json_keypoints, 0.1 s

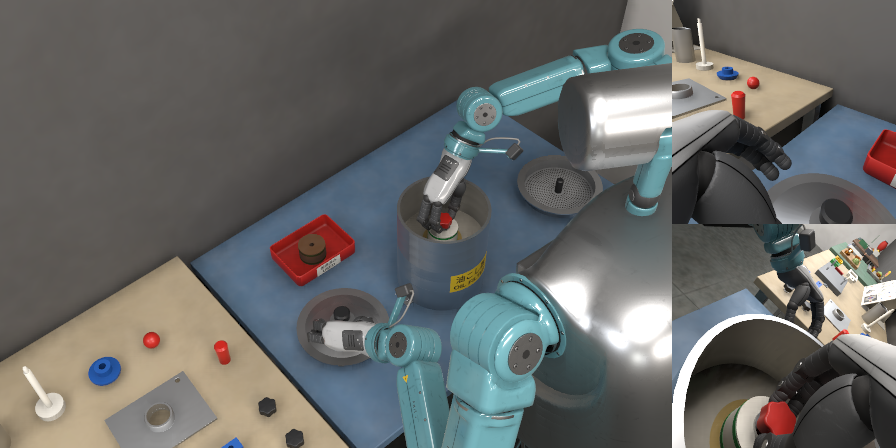R 441 4 172, -2 -1 -100, -14 99 -1, 24, tips 16 27 124, 22 66 125, 4 66 125. L 411 263 93, 62 -35 -71, -49 -87 0, 65, tips 15 -7 124, 21 -86 125, 4 -86 125. Base. Camera -305 686 1283, 58 -34 -74, -57 -82 -6
{"right": {"points": [442.7, 4.8, 292.3, 443.6, -17.9, 172.5, 437.5, 25.2, 172.2], "thumb": [15.7, 27.4, 124.1], "index": [21.8, 66.1, 125.2], "middle": [4.3, 65.7, 124.5]}, "left": {"points": [336.8, 304.6, 177.8, 390.2, 226.3, 92.9, 431.6, 300.0, 93.0], "thumb": [14.8, -6.7, 124.4], "index": [21.4, -85.9, 125.4], "middle": [4.1, -86.5, 125.3]}, "base": [0.0, 0.0, 0.000]}

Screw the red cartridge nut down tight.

{"right": {"points": [443.4, 3.1, 291.3, 439.7, -11.3, 171.4, 445.2, 16.9, 171.3], "thumb": [17.5, 51.3, 116.0], "index": [20.3, 48.3, 119.2], "middle": [4.7, 58.1, 121.7]}, "left": {"points": [336.9, 305.0, 177.5, 390.3, 226.8, 92.7, 431.6, 300.4, 92.7], "thumb": [14.8, -6.4, 124.4], "middle": [3.9, -87.1, 125.3]}}
